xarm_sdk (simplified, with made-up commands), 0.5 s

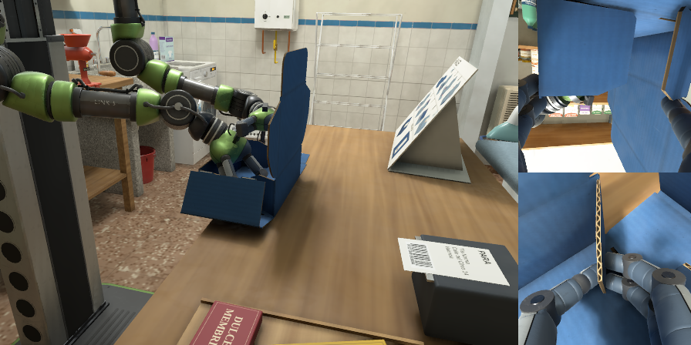R 542 -122 885, 61 -43 -67, -57 -82 1, 0, tips 0 -8 144, 12 6 145, -12 5 146. L 503 84 943, 19 -97 -17, 98 19 0, 114, tips 0 66 146, 12 -65 146, -12 -65 147. Base. Camera 715 -779 1206, -23 90 -37, 97 25 3
right.set_servo_cartesian([542.0, -121.5, 885.2, 179.1, -48.1, -34.0])
right.set_gripper_position(0)
right.move_thumb(0.0, -8.1, 144.4)
right.move_index(11.5, 6.3, 145.1)
right.move_middle(-11.5, 5.3, 145.6)
left.set_servo_cartesian([502.9, 83.9, 942.6, 179.2, 80.1, 100.1])
left.set_gripper_position(766)
left.move_thumb(0.0, 65.6, 145.8)
left.move_index(11.5, -65.3, 146.0)
left.move_middle(-11.5, -64.9, 147.0)
base.move(0.0, 0.0, 0.0)

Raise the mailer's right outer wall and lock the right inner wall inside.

right.set_servo_cartesian([538.7, -123.5, 871.5, 178.4, -46.6, -33.7])
right.move_thumb(0.0, 14.2, 132.1)
right.move_index(11.5, -10.3, 138.1)
right.move_middle(-11.5, -12.8, 136.8)
left.set_servo_cartesian([499.1, 69.4, 938.7, 185.0, 80.0, 105.2])
left.set_gripper_position(755)
left.move_thumb(0.0, 66.8, 145.3)
left.move_index(11.5, -59.3, 147.8)
base.move(0.0, -0.1, 0.0)
